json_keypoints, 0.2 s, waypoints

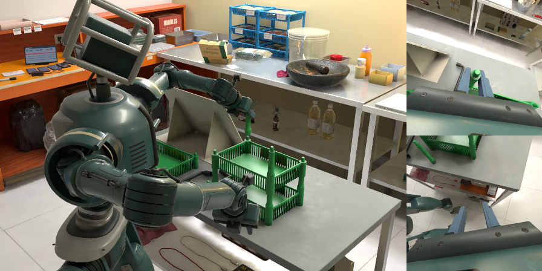R 403 -76 1011, 10 56 -82, 99 -15 1, 37. L 388 482 1123, 41 64 -65, 85 -53 1, 18. Base. Camera 465 -1106 1726, -14 91 -40, 99 15 -1
{"right": {"points": [391.3, -143.5, 1109.7, 374.6, -72.1, 1010.5, 430.9, -80.6, 1011.3]}, "left": {"points": [338.8, 405.2, 1200.1, 404.3, 472.3, 1122.8, 372.2, 492.5, 1122.5]}, "base": [0.0, 0.0, 0.000]}

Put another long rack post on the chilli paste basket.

{"right": {"points": [391.4, -143.3, 1110.3, 374.7, -72.0, 1011.0, 431.0, -80.5, 1011.8]}, "left": {"points": [338.9, 404.5, 1198.4, 396.7, 477.0, 1121.6, 379.8, 487.7, 1121.5]}, "base": [-0.1, 0.1, 0.000]}
